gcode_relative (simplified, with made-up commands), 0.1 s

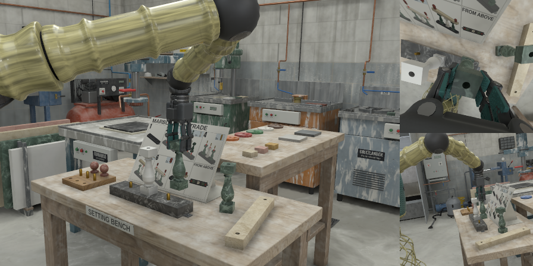R 730 -208 991, -1 1 -100, -9 -100 -1, 46. Base. Camera -280 -959 1271, 82 54 -19, 55 -83 1

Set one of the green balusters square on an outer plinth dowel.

G91 G1 X-7.1 Y5.0 Z-1.3 A0.0 B0.0 C0.0 S35.6
